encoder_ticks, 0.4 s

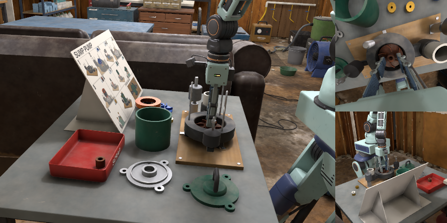R joints -1 27 -35 132 34 29 -51, 333 -177 70, 1 0 -100, -19 -98 0, 40. Torso joints 373. Base. Camera 572 711 481, -10 -91 -40, -99 9 5
2036,2358,1647,3555,2432,2373,1472,40,373,0,0,2048

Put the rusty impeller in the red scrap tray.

2041,2362,1655,3556,2438,2368,1467,16,373,0,0,2048
